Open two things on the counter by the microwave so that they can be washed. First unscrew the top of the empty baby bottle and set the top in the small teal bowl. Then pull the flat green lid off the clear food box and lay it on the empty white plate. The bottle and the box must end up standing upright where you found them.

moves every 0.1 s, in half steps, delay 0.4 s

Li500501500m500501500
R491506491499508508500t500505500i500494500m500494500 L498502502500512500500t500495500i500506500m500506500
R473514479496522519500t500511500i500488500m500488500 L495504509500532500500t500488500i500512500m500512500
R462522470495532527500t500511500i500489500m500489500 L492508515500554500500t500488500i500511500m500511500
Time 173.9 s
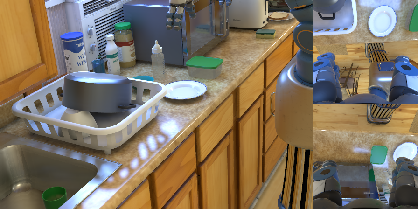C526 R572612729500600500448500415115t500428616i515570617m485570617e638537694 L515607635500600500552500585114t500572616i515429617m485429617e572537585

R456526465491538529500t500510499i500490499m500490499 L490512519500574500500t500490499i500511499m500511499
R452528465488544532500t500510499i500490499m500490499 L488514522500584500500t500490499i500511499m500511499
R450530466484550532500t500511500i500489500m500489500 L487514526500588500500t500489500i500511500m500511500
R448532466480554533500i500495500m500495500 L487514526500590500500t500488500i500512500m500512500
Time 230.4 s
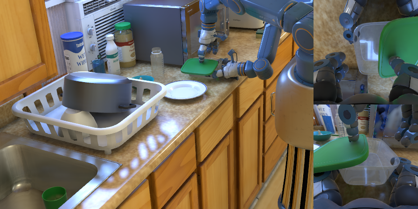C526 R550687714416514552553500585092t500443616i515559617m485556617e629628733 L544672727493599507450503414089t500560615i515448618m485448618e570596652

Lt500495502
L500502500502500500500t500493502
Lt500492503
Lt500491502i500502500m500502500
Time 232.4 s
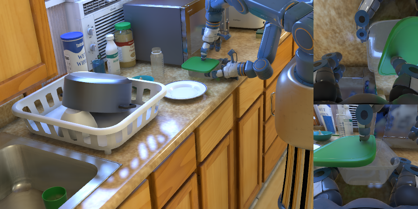C526 R550687714416514552552500585092t500443616i515559617m485556617e629627733 L547672732488599511449503414096t500562615i515444618m485443617e574596654

L465496446489514489500t500506501i500491500
L461500440488516487500
L465500446488514487500t500504500i500496500m500496500
L472500455489510491500
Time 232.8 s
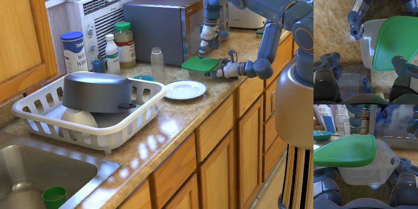C526 R550687714416514552552500585092t500443616i515559617m485556617e629627733 L544668728489599510448503415102t500564615i515439618m485439617e571591652

L483500472493508495500
L493500489
L500500496
hold
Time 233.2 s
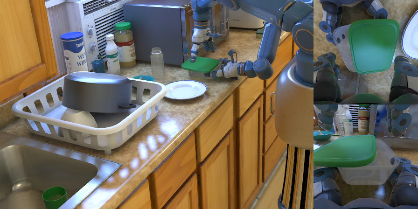C526 R550687714416514552552500585092t500443616i515559617m485556617e629627733 L536668716498600502439501421114t500571616i515430618m485431617e563590646

hold
L498508496507498493500
L495518493516498486500
L495522491516498486500
L499520494511500491500
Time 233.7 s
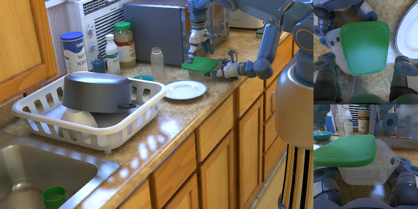C526 R550687714416514552552500585092t500443616i515559617m485556617e629627733 L535668713500600501437500422114t500572616i515430618m485430617e561590644

L504520500
L504518502
L502512502
hold
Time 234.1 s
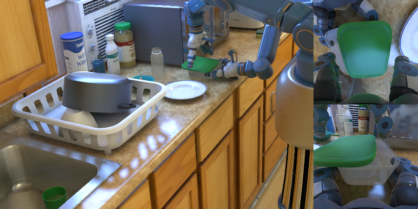C526 R550687714416514552552500585092t500443616i515559617m485556617e629627733 L534671712506599508438510422114t500572616i515430618m485430617e556590640

hold
Lt500498500i500502500m500503500
Lt500495500i500505500m500505500
Lt500495500
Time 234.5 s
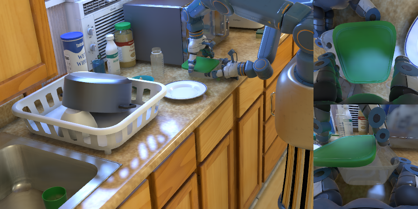C526 R550687714416514552552500585092t500443616i515559617m485556617e629627733 L534675712509599511438514423114t500572616i515430618m485430617e555593639

Lt500496500i500504499m500504500
Lt500498501i500500501m500501500
Lt500496503i500502502m500503502
Lt500495503i500503502
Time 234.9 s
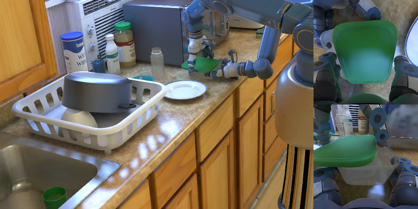C526 R550687714416514552552500585092t500443616i515559617m485556617e629627733 L534675712509599511438514423113t500569616i515433618m485433618e555593639

Lt500494502i500505501m500505502
hold
hold
hold
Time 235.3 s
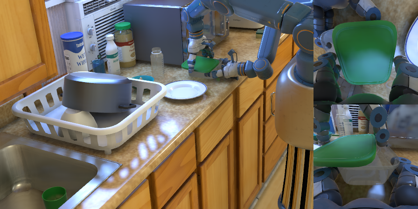C526 R550687714416514552552500585092t500443616i515559617m485556617e629627733 L534675712509599511438514423113t500569616i515432618m485433617e555593639

hold
L500496498
L500494498
L502492500
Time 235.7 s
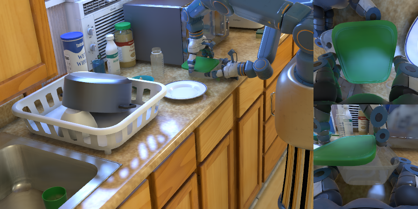C526 R550687714416514552552500585092t500443616i515559617m485556617e629627733 L534675712509599511438514423112t500568616i515433618m485433618e555593639

L502492500
L502492500
L502492500
L502492500
hold
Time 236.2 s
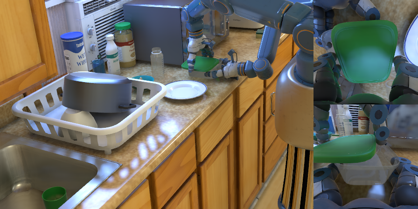C526 R550687714416514552552500585092t500443616i515559617m485556617e629627733 L534674712509599511438514423112t500568616i515433617m485433618e555592639

hold
hold
L492492483496500504500
L482486466495500509500
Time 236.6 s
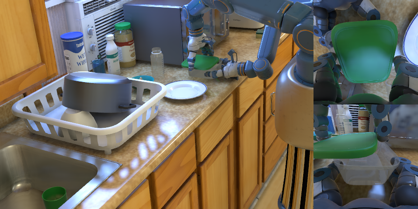C526 R550687714416514552552500585092t500443616i515559617m485556617e629627733 L534673712509599511438514423112t500568616i515433617m485433618e555591639

Ri499474500m500476499 L476486452493498509500
L471490443493498509500e482470468
L466494432493500509500
L461498422495500507500
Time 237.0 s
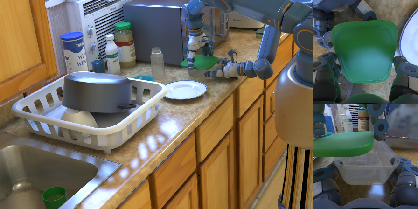C526 R550687714416514552552500585092t500443616i515559617m485556617e629627733 L533671710507599509438512422112t500568616i515433617m485433618e555590638

L462504420495500507500
L463510422495500505500
L466518432496500502500
L469524439i500505502
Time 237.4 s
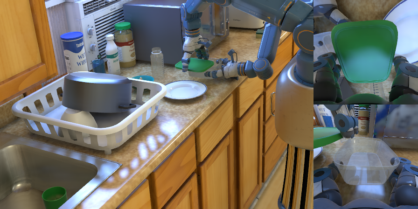C526 R550687714416514552552500585092t500443616i515559617m485556617e629627733 L526670697500600505438504422112t500568616i515433617m485433618e552582631

L474530447
L476534452
L482532464
Rt500523499i500480501m500482500 L489528475
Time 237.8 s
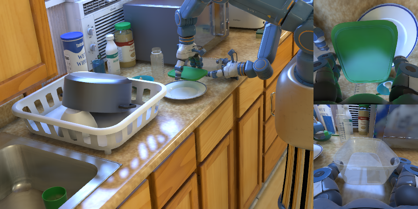C526 R550687714416514552552500585092t500443616i515559617m485556617e629627733 L518673681497600502438500422112t500568616i515433617m485433618e548577622

Rt500508501i500493501m500494501 L497524488
Rt500499500i500501500m500501500 L500522496
Rt500499500i500501500m500501500
Rt500498500i500502500m500502500 L500504500t500496501i500504501m500503501
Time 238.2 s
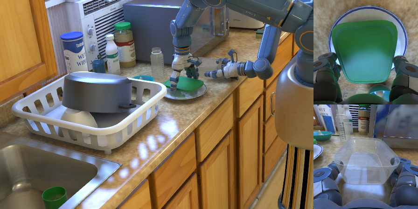C526 R550687714416514552552500585092t500443616i515559617m485556617e629627733 L513680672497600502438500422112t500568616i515433618m485434618e544579616

Rt500498500i500502500m500502500 Lt500499500i500501500m500501500
Rt500494500i500505500m500506500 Lt500501500i500499500m500499500
Rt500489500i500509500m500511500 Li500498500m500499500
Rm500511500 Lt500502500i500498500m500498500
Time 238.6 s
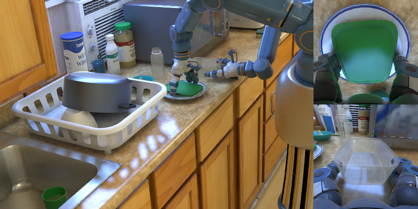C526 R550687714416514552552500585096t500440616i515561617m485558617e629627733 L513684671497600502438500422112t500568616i515433618m485433618e543581616

Rt500494500 Lm500498500
Rt500497500
Lt500501500
Li500499500
hold
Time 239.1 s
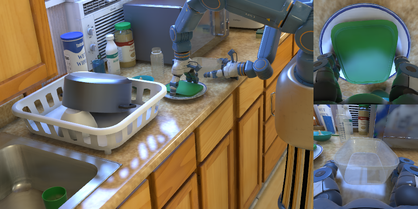C526 R550687714416514552552500585111t500433616i515568617m485566618e629627733 L513684671497600502438500422114t500570615i515431617m485432617e543581616

hold
R517496490 L502480498m500499500
R534494480 L502460498
R545490474 L506436497
R547484472 L511422495
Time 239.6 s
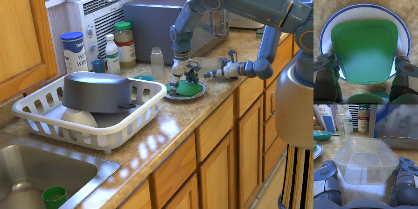C526 R550687714416514552552500585115t500428616i515571617m485571617e629627733 L513684671497600502438500422114t500572615i515430617m485430617e543581616

R548468478 L513410492
R547454486 L511406493
R543442493 L509420495
R538438498 L509444495
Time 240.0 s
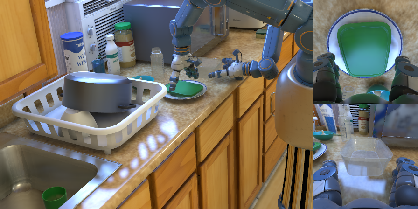C526 R556686710416514552552500585115t500428616i515571617m485571617e631628733 L513676671497600502438500422114t500572615i515429617m485429617e544576614

R528448501 L504472498
R520464500
R510482501
L500500500
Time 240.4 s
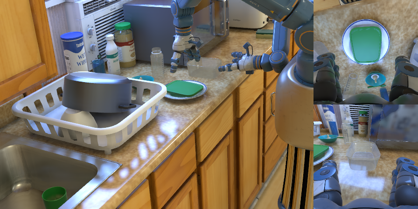C526 R566676707416514552552500585115t500428616i515571617m485571617e636623736 L516657669497600502438500422114t500572615i515429617m485429617e549564609

R500498500
hold
hold
hold
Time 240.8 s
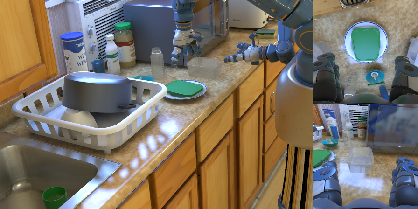C526 R571668707416514552552500585115t500428616i515571617m485571617e639616738 L516654669497600502438500422114t500572615i515429617m485429617e550563608

hold
hold
hold
hold
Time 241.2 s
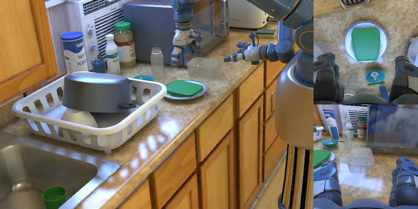C526 R571668707416514552552500585115t500428616i515571617m485571617e639616738 L516654669497600502438500422114t500572615i515429617m485429617e550563608

hold
hold
hold
hold
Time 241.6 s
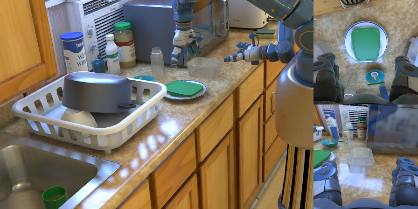C526 R571668707416514552552500585115t500428616i515571617m485571617e639616738 L516654669497600502438500422114t500572615i515429617m485429617e550563608

done
